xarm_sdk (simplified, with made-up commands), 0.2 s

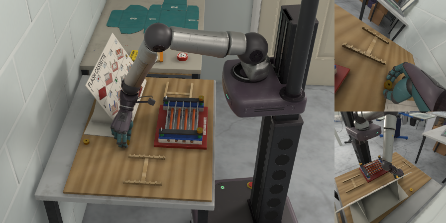R 547 -13 29, 0 0 -100, 42 91 0, 28, tips 15 25 125, 24 69 125, 6 68 125, -10 40 66, -22 39 60. Base. Camera 482 1424 1345, -6 -77 -63, -100 9 -1
arm.set_servo_cartesian([547.1, -12.6, 28.9, 179.9, 0.2, 154.9])
arm.set_gripper_position(248)
arm.move_thumb(15.2, 25.5, 124.6)
arm.move_index(23.6, 68.7, 125.1)
arm.move_middle(5.9, 68.2, 125.4)
arm.move_ring(-9.7, 40.2, 66.0)
arm.move_little(-21.5, 38.8, 59.9)
base.move(0.0, 0.0, 0.0)

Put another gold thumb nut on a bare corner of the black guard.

arm.set_servo_cartesian([547.1, -12.5, 29.2, 179.9, 0.2, 154.9])
arm.set_gripper_position(174)
arm.move_thumb(15.2, 30.4, 124.6)
arm.move_index(23.6, 64.8, 125.1)
arm.move_middle(5.9, 63.2, 125.4)
arm.move_little(-21.3, 38.8, 59.9)
base.move(-0.1, 0.1, 0.0)
